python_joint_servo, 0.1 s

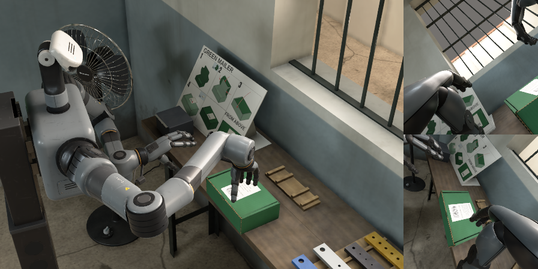R joints 57 92 -52 120 101 -62 -7, 524 -269 202, -13 -15 -98, 65 74 -19, 96, tips 17 -11 122, 29 104 124, 6 105 124, -18 103 121. L joints 27 33 -83 122 -61 -98 89, 432 10 152, 80 8 -60, -59 -5 -80, 96, tips 17 13 122, 29 -104 124, 6 -106 125, -18 -107 121. Torso joints 680. Base. Camera -28 -1464 1414, 27 75 -61, 94 -35 -1
right.servo_j([0.998, 1.603, -0.910, 2.086, 1.770, -1.082, -0.124])
right.gripper.move(0.096)
right.move_thumb(0.017, -0.011, 0.122)
right.move_index(0.029, 0.104, 0.124)
right.move_middle(0.006, 0.105, 0.124)
right.move_ring(-0.018, 0.103, 0.121)
left.servo_j([0.472, 0.578, -1.449, 2.132, -1.063, -1.707, 1.560])
left.gripper.move(0.096)
left.move_thumb(0.017, 0.013, 0.122)
left.move_index(0.029, -0.104, 0.124)
left.move_middle(0.006, -0.106, 0.125)
left.move_ring(-0.018, -0.107, 0.121)
torso.move(0.680)
base.move(0.000, 0.000, 0.000)

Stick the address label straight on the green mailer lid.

right.servo_j([0.964, 1.708, -0.872, 2.052, 1.891, -1.094, -0.262])
right.move_thumb(0.017, -0.013, 0.122)
right.move_index(0.030, 0.106, 0.124)
right.move_middle(0.006, 0.107, 0.125)
right.move_ring(-0.018, 0.107, 0.121)
left.servo_j([0.471, 0.577, -1.449, 2.131, -1.063, -1.707, 1.560])
left.move_index(0.029, -0.106, 0.124)
left.move_middle(0.006, -0.107, 0.125)
left.move_ring(-0.017, -0.107, 0.121)
